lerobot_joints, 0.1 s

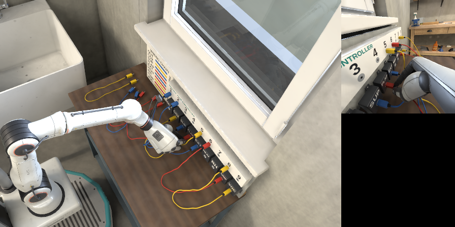R joints 3 4 108 -72 53 125, 691 -168 69, 64 -3 -77, -5 -100 0, 0, tips 20 54 176, 23 77 179, 9 62 93, -14 59 83, -31 58 75. Torso joints 179. Base. Camera 227 -631 1248, 35 43 -83, 83 -56 7
{"j1.pos": 3.1, "j2.pos": 4.3, "j3.pos": 108.2, "j4.pos": -71.9, "j5.pos": 52.5, "j6.pos": 124.7, "grip.pos": 0, "thumb_x.pos": 19.9, "thumb_y.pos": 53.9, "thumb_z.pos": 176.4, "index_x.pos": 22.9, "index_y.pos": 76.7, "index_z.pos": 179.3, "middle_x.pos": 9.1, "middle_y.pos": 61.9, "middle_z.pos": 93.0, "ring_x.pos": -14.0, "ring_y.pos": 58.6, "ring_z.pos": 82.7, "little_x.pos": -30.6, "little_y.pos": 58.1, "little_z.pos": 74.8, "t1.pos": 178.7, "forward.pos": 0.0, "left.pos": 0.0, "turn_left.pos": 0.0}

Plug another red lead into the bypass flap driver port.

{"j1.pos": 3.5, "j2.pos": 3.5, "j3.pos": 109.0, "j4.pos": -71.8, "j5.pos": 51.6, "j6.pos": 124.8, "grip.pos": 0, "thumb_x.pos": 22.3, "thumb_y.pos": 65.3, "thumb_z.pos": 173.5, "index_x.pos": 25.5, "index_y.pos": 61.1, "index_z.pos": 174.3, "middle_x.pos": 9.1, "middle_y.pos": 62.9, "middle_z.pos": 90.0, "ring_x.pos": -14.5, "ring_y.pos": 59.9, "ring_z.pos": 80.3, "little_x.pos": -30.4, "little_y.pos": 58.8, "little_z.pos": 72.8, "t1.pos": 178.7, "forward.pos": 0.5, "left.pos": 0.0, "turn_left.pos": 0.0}
